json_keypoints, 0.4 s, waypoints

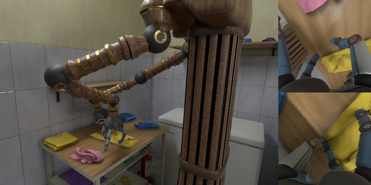R 713 -46 59, -1 -44 -90, 6 90 -44, 0, tips 0 -11 183, 115 0 177, 0 8 183, -116 0 177. L 437 146 76, -1 -1 -100, 91 42 -1, 60, tips 0 40 178, 145 0 159, 0 -40 179, -145 0 159. Base. Camera -284 890 592, 57 -81 -17, -82 -58 3
{"right": {"points": [714.1, 6.9, 167.2, 712.3, -54.8, 63.9, 713.5, -36.9, 55.1], "thumb": [0.0, -10.6, 182.7], "index": [115.3, -0.1, 177.0], "middle": [-0.4, 7.8, 182.8], "ring": [-115.8, -0.1, 177.3]}, "left": {"points": [437.9, 146.6, 196.1, 473.4, 162.5, 75.7, 400.9, 128.5, 76.5], "thumb": [0.0, 39.9, 178.5], "index": [144.8, 0.0, 158.8], "middle": [0.0, -39.8, 179.2], "ring": [-144.6, 0.1, 158.9]}, "base": [0.0, 0.0, 0.000]}

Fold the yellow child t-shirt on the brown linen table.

{"right": {"points": [714.0, 21.9, 172.2, 712.1, -40.0, 69.0, 713.3, -22.1, 60.1], "thumb": [0.0, 4.7, 174.8], "index": [116.0, -0.1, 177.2], "middle": [-0.3, -9.3, 174.6], "ring": [-115.8, -0.1, 177.4]}, "left": {"points": [438.0, 146.7, 196.1, 473.3, 162.6, 75.8, 401.1, 128.6, 76.5], "thumb": [0.0, 39.4, 178.5], "index": [146.7, 0.0, 157.4], "middle": [0.0, -39.7, 179.3], "ring": [-147.0, 0.1, 156.9]}, "base": [0.2, 0.0, 0.000]}
